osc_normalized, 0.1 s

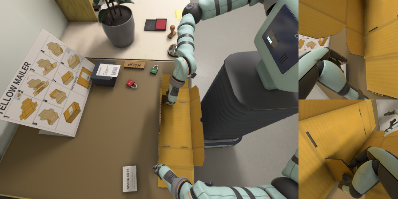R 470 64 40, 39 -25 -88, 15 97 -21, 0, tips 15 27 90, 17 39 90, 5 38 52. L 517 398 64, 25 20 -95, -62 79 0, 60, tips 13 11 103, 13 -88 104, 5 -36 63. Base. Camera 520 371 680, 5 -44 -90, -100 4 -7

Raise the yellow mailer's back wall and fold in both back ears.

[0.000, 0.000, 0.000, 0.000, 0.000, 0.000, 0.99, 0.000, 0.000, 0.000, 0.000, 0.000, 0.000, 0.000, 0.000, 0.000, -0.043, -0.073, -0.011, 0.000, 0.000, 0.000, -0.50, 0.000, 0.000, 0.000, 0.000, 0.000, 0.000, 0.000, 0.000, 0.000, 0.000, 0.000, 0.000]
